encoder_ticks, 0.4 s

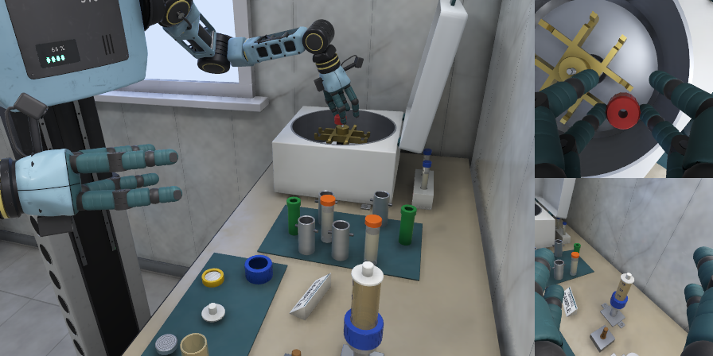R joints 60 71 -77 107 -5 30 149, 518 -131 401, 40 91 -10, 89 -36 29, 112, tips 19 -66 131, 19 66 131, -19 66 131, -19 -66 131. L joints -35 44 46 111 42 -87 132, 313 600 227, 20 29 -93, 84 -55 1, 41, tips 18 28 131, 19 -28 131, -19 -22 135, -19 21 135. Torso joints 837. Base. Camera 903 -361 602, -61 65 -45, 75 66 -5
2728,2856,1175,3269,1992,2386,3746,112,19,-66,131,19,66,131,-19,66,131,-19,-66,131,1650,2546,2568,3312,2526,1062,3548,41,18,28,131,19,-28,131,-19,-22,135,-19,21,135,837,0,0,2048

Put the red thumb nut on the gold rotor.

2729,2855,1174,3267,1991,2386,3747,112,19,-66,131,19,66,131,-19,66,131,-19,-66,131,1599,2495,2657,3263,2541,1100,3446,41,18,28,131,19,-28,131,-19,-10,132,-19,9,132,837,0,0,2048
